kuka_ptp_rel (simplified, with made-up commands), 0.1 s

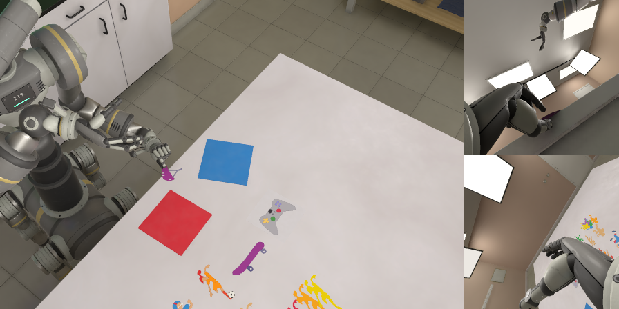R joints 95 22 -54 104 -132 59 -27, 568 102 581, 23 97 12, 91 -17 -38, 81, tips 13 -10 103, 18 89 104, 3 90 105, -11 90 102, -24 88 86. L joints -22 -1 27 96 145 -57 -132, 386 285 4, 95 -22 -23, -23 5 -97, 7, tips 13 -25 104, 13 -54 105, 5 -36 62, -8 -34 56, -18 -33 50. Torso joints 305. Camera 1194 -209 1397, -40 42 -82, 70 72 2

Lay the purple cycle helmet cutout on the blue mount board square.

L: GRIP(6.4)
L: SET_thumb({thumb_x -0.1, thumb_y -2.5, thumb_z 0.0})
L: SET_index({index_x 0.2, index_y 0.8, index_z 1.0})
